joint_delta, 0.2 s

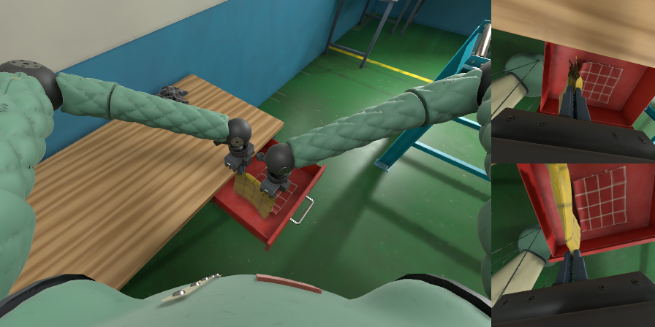R joints 86 38 -122 131 63 -67 50, 479 -99 909, 0 0 -100, 77 -64 0, 4. L joints 81 31 -111 117 72 -69 140, 577 16 907, -3 -4 -100, 77 -64 0, 3. Torso joints 835. Base. Head 0 54. Camera 138 0 1583, 57 0 -82, 0 -100 0

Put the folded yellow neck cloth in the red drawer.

R489493492490484508506502 L488499493492487508499497 T501 B500500500 E500500
